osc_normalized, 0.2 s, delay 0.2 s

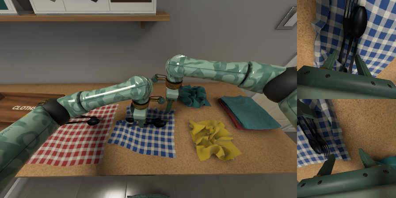R 540 -104 876, 0 2 -100, 99 -15 0, 70. L 463 30 838, 0 1 -100, -99 10 0, 53. Base. Head 0 46. Camera 195 0 1265, 70 0 -72, 0 -100 0

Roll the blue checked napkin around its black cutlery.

[0.000, 0.000, 0.000, 0.000, 0.000, 0.000, -0.27, 0.009, -0.001, 0.001, 0.000, 0.000, 0.000, 0.22, 0.000, 0.000, 0.000, 0.000, 0.000]
